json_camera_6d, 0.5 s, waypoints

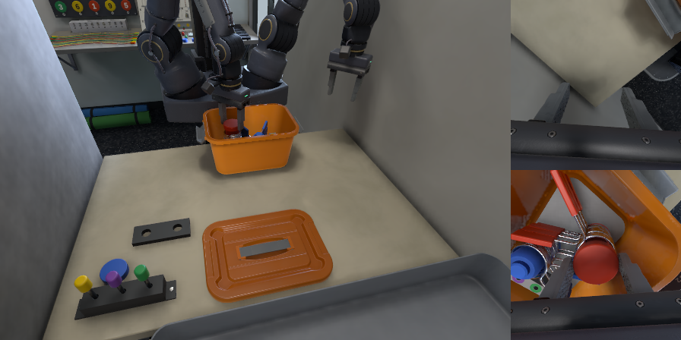R -74 -151 857, -1 77 64, -83 -36 42, 57. L 269 -238 835, -2 77 64, -82 -38 44, 65. Base. Camera 557, 1 -77 -64
{"right": {"position": [-0.074, -0.151, 0.857], "rotation": [-0.553, 0.531, -0.643, -0.833, -0.363, 0.417], "gripper": 0.057}, "left": {"position": [0.269, -0.238, 0.835], "rotation": [-0.578, 0.517, -0.631, -0.816, -0.381, 0.436], "gripper": 0.065}, "base": [0.000, 0.000, 0.000]}

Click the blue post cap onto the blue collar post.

{"right": {"position": [-0.074, -0.155, 0.853], "rotation": [-0.553, 0.537, -0.637, -0.833, -0.362, 0.419], "gripper": 0.068}, "left": {"position": [0.269, -0.238, 0.835], "rotation": [-0.578, 0.512, -0.635, -0.816, -0.383, 0.433], "gripper": 0.065}, "base": [0.000, 0.000, 0.000]}
